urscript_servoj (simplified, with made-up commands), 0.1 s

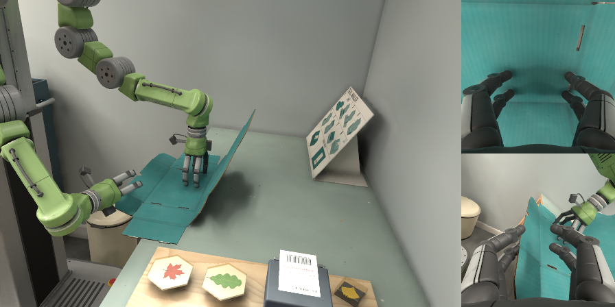R joints 29 -36 59 35 113 -122 -35, 334 -72 873, 19 96 -19, 76 -2 65, 39, tips 19 -28 147, 18 28 146, -18 27 146, -18 -34 148. L joints -13 -9 58 36 33 -103 -46, 497 98 837, 1 -1 -100, 3 100 -1, 84, tips 18 50 146, 18 -50 146, -18 -50 146, -18 51 146. Torso joints 806. Base. Camera 727 -888 1381, -11 91 -41, 99 15 7
right: servoj([0.5086, -0.6306, 1.0261, 0.6082, 1.9729, -2.1312, -0.6161])
right: rq_move(175)
right: set_thumb([0.019, -0.028, 0.147])
right: set_index([0.018, 0.028, 0.146])
right: set_middle([-0.018, 0.027, 0.146])
right: set_ring([-0.018, -0.034, 0.148])
left: servoj([-0.2286, -0.1502, 1.0177, 0.6312, 0.5691, -1.8017, -0.8071])
left: rq_move(85)
left: set_thumb([0.018, 0.050, 0.146])
left: set_index([0.018, -0.050, 0.146])
left: set_middle([-0.018, -0.050, 0.146])
left: set_ring([-0.018, 0.051, 0.146])
set_torso([0.806])
set_base([0.000, 0.000, 0.0000])

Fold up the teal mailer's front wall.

right: servoj([0.4660, -0.6562, 1.1110, 0.6060, 1.9377, -2.1040, -0.4122])
right: set_thumb([0.019, -0.028, 0.146])
right: set_middle([-0.018, 0.028, 0.146])
right: set_ring([-0.018, -0.025, 0.146])
left: servoj([-0.2272, -0.1332, 0.9839, 0.6177, 0.5573, -1.7714, -0.8220])
left: rq_move(79)
left: set_thumb([0.018, 0.051, 0.147])
left: set_index([0.018, -0.053, 0.148])
left: set_middle([-0.018, -0.051, 0.147])
left: set_ring([-0.018, 0.050, 0.148])
set_base([0.000, 0.000, -0.0001])
